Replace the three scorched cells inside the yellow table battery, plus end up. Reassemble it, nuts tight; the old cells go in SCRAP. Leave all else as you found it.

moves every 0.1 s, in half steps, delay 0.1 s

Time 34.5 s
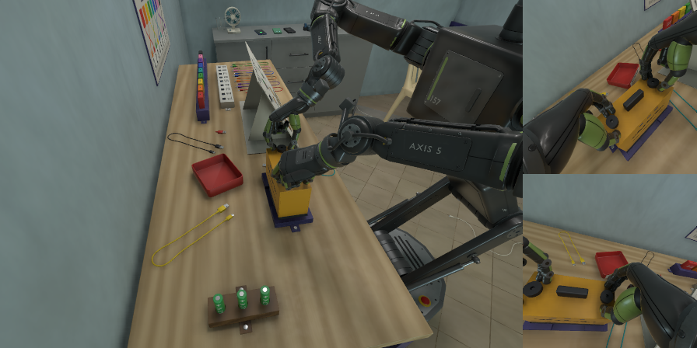C542 R512607398494595471402500520031t514524624i524570625m506570625r490540565l478539560e550538483 L519608364507596528597499477032t515477624i524430625m506429625r490461565l479462559e589540290

R508502495504606496500e475500382 L498498500500546502500
R508502495504596496500e482510393 L500498502500536502500
R510502497502576498500e491516419 L502498502500522500500
R508502501502544498500e496510454 L502496504500510500500
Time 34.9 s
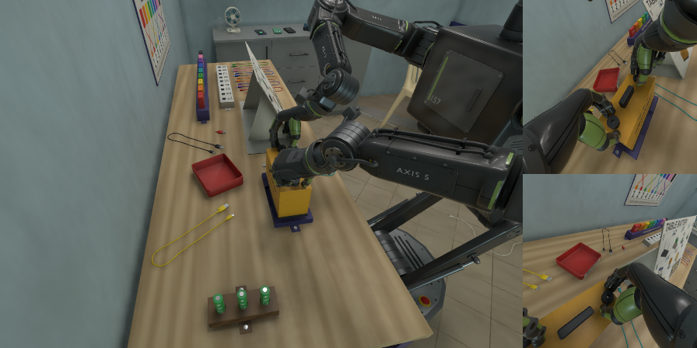C542 R512607397475595483444500583032t514524624i524570625m507570626r490540566l479539560e545539457 L518608364515596525586500449032t515477624i524430625m506430625r490460566l478461559e588547290

L504498504500504500500
R504502504m499501500
L502498502
Rt501504501i500495500m500495500 Lt500496500i500504500m500505500
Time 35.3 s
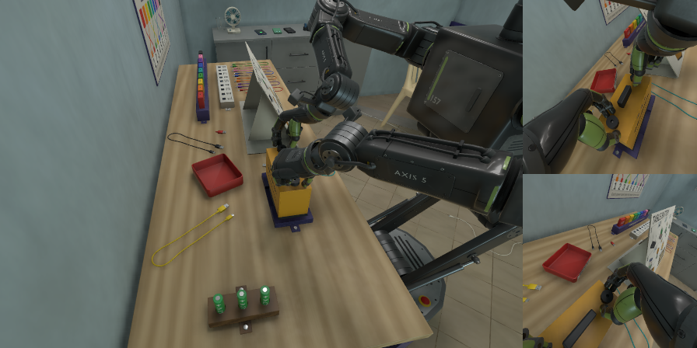C542 R513607398474595485450500586032t514524624i524570625m506571626r490540566l479539560e545539455 L518608364515596525585500447032t515477624i524430625m506430625r490460566l478461559e588547290

Rm500499500
Rt501504500i500495500 Li500504500m500506499
R502498502498496500500t500501500i500499500m500498499 Lt500497500i500504500m500504499
R502498502500494500500t500507498i499497499m500494498r500500499l500500499 L502498502500498500500t499497500i500504500m500501500
